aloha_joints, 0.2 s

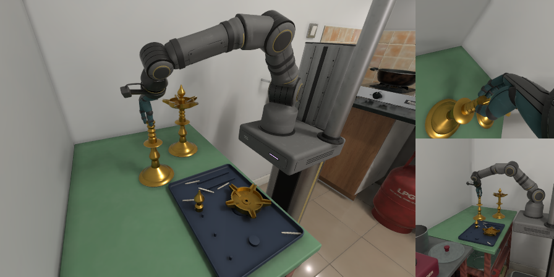R joints -26 40 -36 75 -16 68 92, 558 -83 222, 0 0 -100, 2 -100 0, 18, tips 10 26 104, 20 52 105, 3 60 105. Torso joints 575. Base. Camera 664 483 467, -44 -76 -48, -88 48 4
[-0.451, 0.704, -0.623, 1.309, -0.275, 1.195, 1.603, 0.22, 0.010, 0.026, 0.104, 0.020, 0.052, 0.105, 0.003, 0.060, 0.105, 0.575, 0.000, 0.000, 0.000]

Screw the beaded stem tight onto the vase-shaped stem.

[-0.453, 0.704, -0.622, 1.310, -0.273, 1.200, 1.608, 0.04, 0.014, 0.040, 0.100, 0.018, 0.044, 0.102, 0.003, 0.054, 0.103, 0.575, 0.000, 0.000, 0.000]
